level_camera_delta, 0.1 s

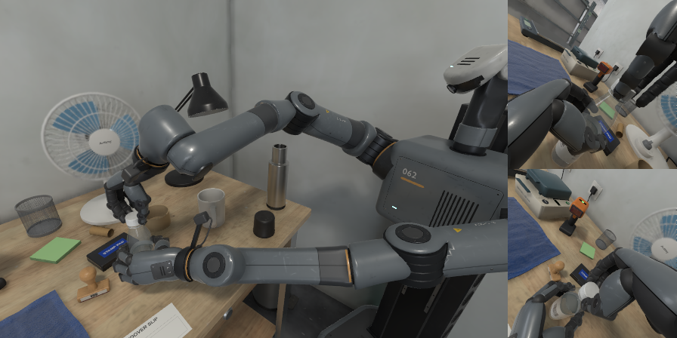R -251 312 413, 0 100 0, -95 0 32, 23, tips 16 25 123, 25 64 125, 6 63 125, -14 58 121. L -252 395 414, -59 28 76, 79 0 62, 41, tips 17 -15 123, 26 -71 124, 6 -74 124, -15 -73 121. Camera 1377, 1 43 90, 100 -2 0

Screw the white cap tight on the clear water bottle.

R500500498501521500485t504528490i499484495m500489496r500500500 L500501499500500500485t500486498i500508499m500504499r499503499
